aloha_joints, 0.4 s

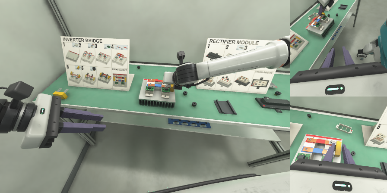R joints 111 41 -125 115 -133 69 106, 580 -237 96, 68 -20 -70, -29 -96 0, 32. L joints 72 78 -70 139 -79 51 -16, 347 116 150, 21 -67 -71, -96 -30 0, 33. Torso joints 384. Base. Camera 149 -12 473, 67 -10 -73, -15 -99 0
[1.255, 1.365, -1.215, 2.435, -1.381, 0.886, -0.274, 0.25, 1.933, 0.708, -2.183, 2.007, -2.324, 1.198, 1.842, 0.25, 0.384, 0.000, 0.000, 0.000]

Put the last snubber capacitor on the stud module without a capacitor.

[1.247, 1.412, -1.219, 2.458, -1.566, 0.854, -0.018, 0.25, 2.002, 0.732, -2.138, 2.019, -2.233, 1.227, 1.766, 0.25, 0.384, 0.000, 0.000, 0.000]
